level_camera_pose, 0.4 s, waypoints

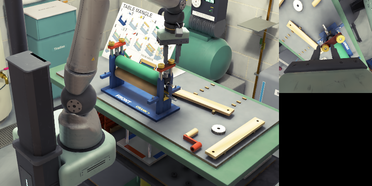R 135 666 1423, 0 100 0, -97 0 -23, 34. Base. Camera 904, 1 50 87, 100 -2 0
R534667606500600500403500477034 B500500500

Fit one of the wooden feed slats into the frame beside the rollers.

R539659603500600500403500477062
